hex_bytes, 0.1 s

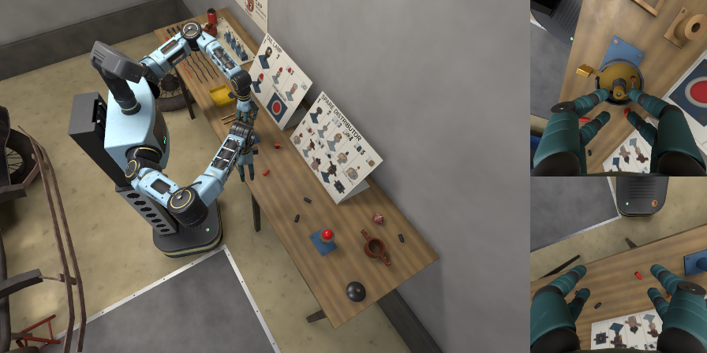R -77 998 595, 0 100 0, -19 0 98, 84, tips 19 -50 131, 19 50 131, -19 50 131, -19 -50 131. L -75 1064 901, 9 99 -7, 55 0 83, 25, tips 19 20 131, 19 -20 131, -19 -20 131, -19 20 131. Base. Camera 1219, 0 87 49, 100 0 0

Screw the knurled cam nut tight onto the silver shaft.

8008008008008008003E980080080080080080080080080080080080080580E8007EC7FF761C83800800800800800800800800800800800800800800800
